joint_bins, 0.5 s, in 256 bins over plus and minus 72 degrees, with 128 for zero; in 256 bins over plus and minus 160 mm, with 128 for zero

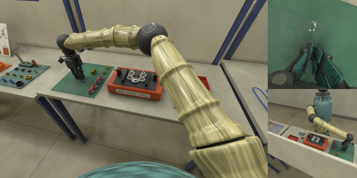R joints 106 -6 69 64 114 77 -5, 810 270 31, 1 0 -100, 93 -36 1, 12. Torso joints 497. Base. Head -7 44. Camera 132 -11 530, 71 -9 -70, -13 -99 0

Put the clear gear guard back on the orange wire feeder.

130 128 129 128 129 131 128 0 128 128 128 128 128 128
